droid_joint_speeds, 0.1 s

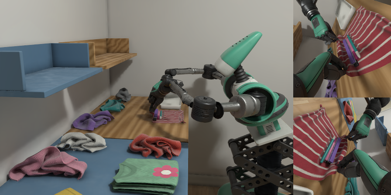R joints -46 121 77 102 110 -47 -56, 648 -162 71, 49 -4 -87, 9 100 1, 0, tips 17 39 125, 24 51 126, 7 49 127, -10 43 56, -22 41 51. L joints 116 39 -80 104 76 -57 -19, 640 21 70, 48 11 -87, -22 98 0, 0, tips 15 -42 125, 25 -50 125, 5 -47 125, -10 -43 56, -22 -42 50. Torso joints 55. Base. Camera 437 1544 511, 15 -96 -23, -99 -15 0

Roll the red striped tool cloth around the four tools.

[0.05, -0.02, -0.04, 0.09, -0.12, -0.02, 0.09, 1.00, 0.000, 0.000, 0.000, 0.000, 0.000, 0.000, 0.000, 0.000, 0.000, 0.000, 0.000, 0.000, 0.000, 0.000, 0.000, -0.01, 0.04, -0.02, 0.10, -0.14, 0.04, 0.07, 1.00, 0.000, 0.000, 0.000, 0.000, 0.000, 0.000, 0.000, 0.000, 0.000, 0.000, 0.000, 0.000, 0.000, 0.000, 0.000, 0.000, 0.000, 0.000, 0.00]
